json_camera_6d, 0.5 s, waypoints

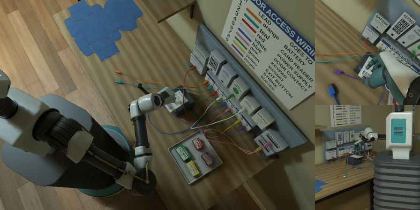R 33 -31 1183, -2 28 96, 75 -63 20, 13, tips 15 27 124, 15 67 125, 6 43 74, -10 41 66, -21 39 59. Base. Camera 1216, -5 -36 -93
{"arm": {"position": [0.033, -0.031, 1.183], "rotation": [-0.660, -0.726, 0.194, 0.751, -0.629, 0.199], "gripper": 0.013, "thumb": [0.015, 0.027, 0.124], "index": [0.015, 0.067, 0.125], "middle": [0.006, 0.043, 0.074], "ring": [-0.010, 0.041, 0.066], "little": [-0.021, 0.039, 0.059]}, "base": [0.000, 0.000, 0.000]}

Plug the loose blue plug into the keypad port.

{"arm": {"position": [-0.028, -0.026, 1.215], "rotation": [-0.334, -0.927, -0.172, 0.939, -0.343, 0.020], "gripper": 0.013, "thumb": [0.014, 0.027, 0.124], "index": [0.015, 0.066, 0.125], "middle": [0.006, 0.043, 0.074], "ring": [-0.010, 0.041, 0.066], "little": [-0.021, 0.039, 0.060]}, "base": [0.000, 0.000, 0.000]}
